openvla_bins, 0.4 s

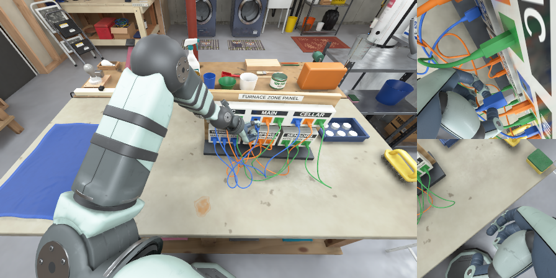R 496 140 314, -78 20 59, 62 24 74, 20, tips 14 17 90, 14 62 92, 5 37 62, -8 34 56. L 196 -39 662, 94 -22 27, 1 -76 -65, 3, tips 14 -27 91, 18 -47 93, 6 -38 53, -8 -37 46. Base. Head 31 49. Camera 677, 0 -66 -75

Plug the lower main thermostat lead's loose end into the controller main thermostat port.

128 128 128 128 128 128 62 128 128 128 128 128 128 128 128 128 128 128 128 128 123 133 128 128 128 0 128 128 128 128 128 128 128 128 128 128 128 128 128 128 128 128 128
